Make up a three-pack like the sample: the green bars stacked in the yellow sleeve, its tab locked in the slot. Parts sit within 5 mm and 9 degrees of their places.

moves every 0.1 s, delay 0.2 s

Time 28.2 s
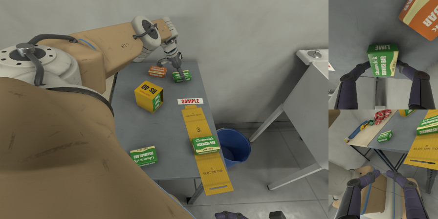C551 R534628261422545542562554557013t500485646i500514647e587594178 L522638420536593509475500597052t500535646i500466646e482555357 E553551

L502471477500512500500
L505475459500524500500
L507482449500535500500
L508490446500542500500
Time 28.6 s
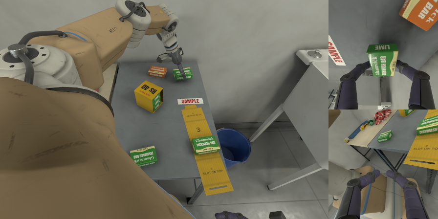C551 R534628261422545542562554557013t500485646i500514647e587594178 L523629415537593505486500599052t500535646i500466646e475547361 E553551

L508494448499546500500
L508495452499547501500
L508495455499547501500
L507495457500547500500
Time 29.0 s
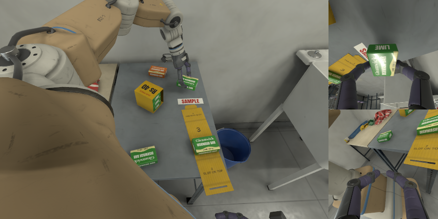C551 R534628261422545542562554557013t500485646i500514647e587594178 L526626393534593483546500589052t500534646i500466646e469539363 E553551

L507495458500546500500e537499488
L507495458499547500500e543501485
L507496458499546501500e544501481
L508495459500547501500e543497478
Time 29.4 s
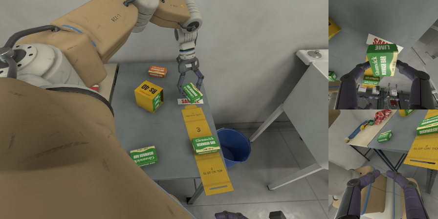C551 R534628261422545542562554557013t500485646i500514647e587594178 L529624376515593466592500540052t500534646i500466646e481535360 E553551

L508496458500546500500e537494479
L507495456500547500500e534493479
L507495455500546500500
L507495453500546501500
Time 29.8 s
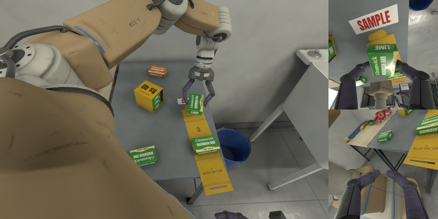C551 R534628261422545542562554557013t500485646i500514647e586594178 L531624359490593464596500473052t500534646i500466646e496534353 E553551

L507495451500545501500
L508495449499545500500
L508495447499541500500
L507497450500534500500
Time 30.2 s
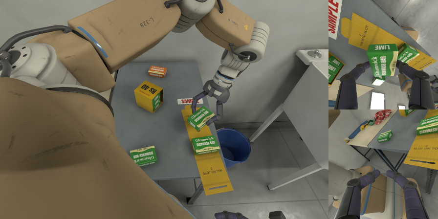C551 R534628261422545542562554557013t500485646i500514647e586594179 L534622340469593480557501418052t500534646i500466646e508528343 E553551

L504504464500522500500
L502509480499511500500
L500507492499504500500
hold
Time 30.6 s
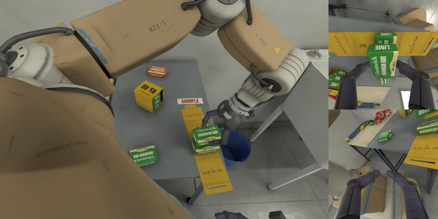C551 R534628262422545542562554557013t500485646i500514647e586594179 L537623323463593495517501401052t500534646i500466646e517524331 E553551

hold
hold
L499498499
hold
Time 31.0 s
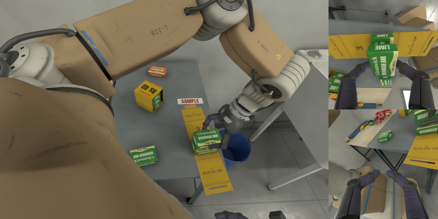C551 R534628262422545542562554557013t500485646i500514647e586594179 L537625322463593495515501401052t500534646i500466646e518526330 E553551

L499499501
L498500502
hold
hold
hold
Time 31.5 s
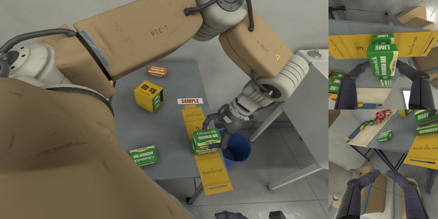C551 R534628262422545542562554557013t500485646i500514647e586594179 L537625322463593495516501401052t500534646i500466646e518526330 E553551

L500504499
L501511499e504517499
L500512499
L499508500
L499503500
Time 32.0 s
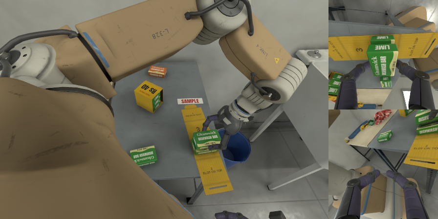C551 R534628262422545542562554557013t500485646i500514647e586594179 L538628322463593495515500401052t500534646i500466646e519529330 E553551

hold
hold
hold
hold
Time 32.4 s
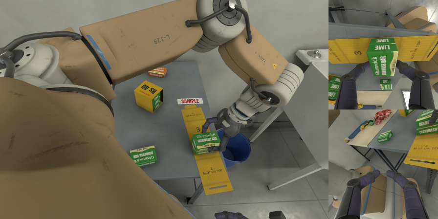C551 R534628262422545542562554557013t500485646i500514647e586594179 L538630322463593495516501401052t500534646i500466646e519532330 E553551

L498499500
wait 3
L499499500500499501500t500491499i500513498
L499499500500499502500t500499500i500501500
L498499500500500501500t500502500i500498500
L498496499500501498500t500504500i500496500
L497486499t500510500i500490500
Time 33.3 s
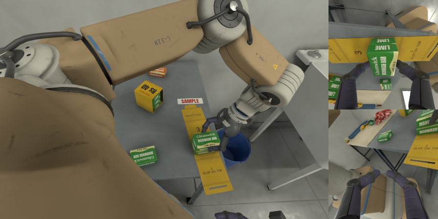C551 R534628262422545542562554557013t500485646i500514647e586594179 L538630322461592494517501401054t500535646i500465647e520532329 E553551

L492477499t500513500i500486500
L475478495500499500500t500510500i500490500
L455486491500498500500t500504500i500495500
L442494490500498500500
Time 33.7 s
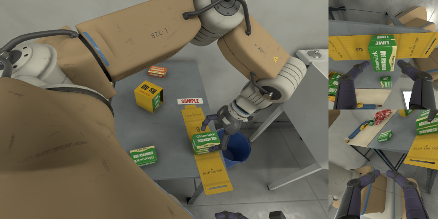C551 R534628262422545542562554557013t500485646i500514647e586594179 L536625322463593495516501401071t500544646i500456647e518528332 E553551

L439498489499498500500
L438500488499497501500
L438501488499497501500
L440501488500497501500
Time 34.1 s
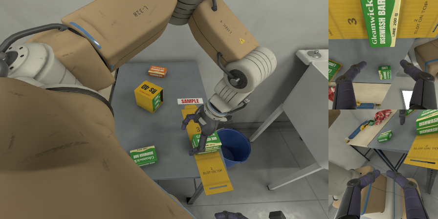C551 R534628262422545542562554557013t500485646i500514647e587594179 L516622318464593494518501402081t500548646i500452647e504524346 E553551

L444500488500498501500e477503515
L457500491
L469500494499499501500
L484499496
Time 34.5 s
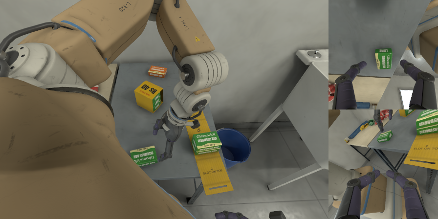C551 R534628262422545542562554557013t500485646i500514647e587594179 L491623313464593493522501402081t500548646i500452647e492526354 E553551

hold
hold
L500499499
hold
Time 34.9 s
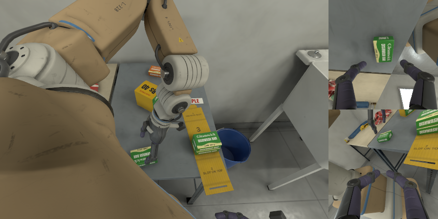C551 R534628262422545542562554557013t500485646i500514647e587594179 L483623312464593491523500403080t500548646i500451647e489527356 E553551

hold
hold
L500499499
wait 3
L498511497t500497500i500503500
L496523496t500491500i500511500
